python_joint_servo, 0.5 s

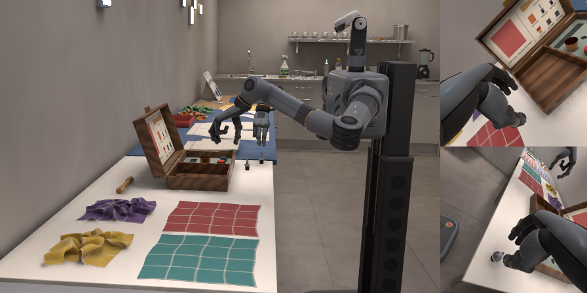R joints -11 38 13 142 78 -97 -37, 373 -244 952, 1 1 -100, 31 95 1, 30, tips 17 23 123, 26 70 124, 6 70 125, -13 40 66. L joints 36 65 -26 124 60 -76 35, 569 197 1051, -1 -2 -100, -94 34 0, 49, tips 17 -14 124, 27 -80 125, 6 -80 124, -13 -40 66. Torso joints 663. Base. Camera 704 1974 1415, -6 -98 -21, -100 6 1
right.servo_j([-0.184, 0.669, 0.222, 2.475, 1.360, -1.689, -0.642])
right.gripper.move(0.030)
right.move_thumb(0.017, 0.023, 0.123)
right.move_index(0.026, 0.070, 0.124)
right.move_middle(0.006, 0.070, 0.125)
right.move_ring(-0.013, 0.040, 0.066)
left.servo_j([0.620, 1.140, -0.453, 2.159, 1.055, -1.329, 0.603])
left.gripper.move(0.049)
left.move_thumb(0.017, -0.014, 0.124)
left.move_index(0.027, -0.080, 0.125)
left.move_middle(0.006, -0.080, 0.124)
left.move_ring(-0.013, -0.040, 0.066)
torso.move(0.663)
base.move(0.000, 0.000, 0.000)

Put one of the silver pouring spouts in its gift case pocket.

right.servo_j([-0.220, 0.658, 0.163, 2.443, 1.296, -1.633, -0.698])
right.gripper.move(0.026)
right.move_thumb(0.017, 0.024, 0.123)
right.move_index(0.026, 0.070, 0.125)
right.move_middle(0.006, 0.069, 0.125)
right.move_ring(-0.013, 0.040, 0.067)
left.servo_j([0.623, 1.139, -0.456, 2.157, 1.054, -1.331, 0.601])
left.gripper.move(0.050)
left.move_index(0.026, -0.080, 0.125)
